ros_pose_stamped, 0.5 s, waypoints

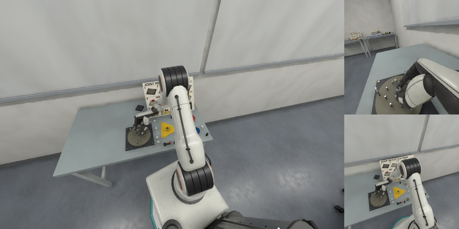R 528 129 47, -46 49 -74, 71 71 3, 3, tips 22 49 176, 23 82 178, 10 64 89, -15 61 80, -31 59 72. Camera 10 120 804, 56 -30 -77, -47 -88 0
pose: {position: {x: 0.5278, y: 0.1286, z: 0.0474}, orientation: {x: -0.353, y: -0.862, z: -0.151, w: 0.331}}
gripper: {position: 0.0032}
thumb: {thumb_x: 0.0216, thumb_y: 0.0489, thumb_z: 0.1759}
index: {index_x: 0.0233, index_y: 0.0825, index_z: 0.1777}
middle: {middle_x: 0.0096, middle_y: 0.0643, middle_z: 0.0893}
ring: {ring_x: -0.0147, ring_y: 0.0612, ring_z: 0.0796}
little: {little_x: -0.0313, little_y: 0.0594, little_z: 0.0722}

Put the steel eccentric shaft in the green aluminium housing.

pose: {position: {x: 0.5275, y: 0.1291, z: 0.0416}, orientation: {x: -0.353, y: -0.862, z: -0.151, w: 0.330}}
gripper: {position: 0.0000}
thumb: {thumb_x: 0.0244, thumb_y: 0.0667, thumb_z: 0.1700}
index: {index_x: 0.0256, index_y: 0.0661, index_z: 0.1720}
ring: {ring_x: -0.0150, ring_y: 0.0616, ring_z: 0.0792}
little: {little_x: -0.0303, little_y: 0.0586, little_z: 0.0722}
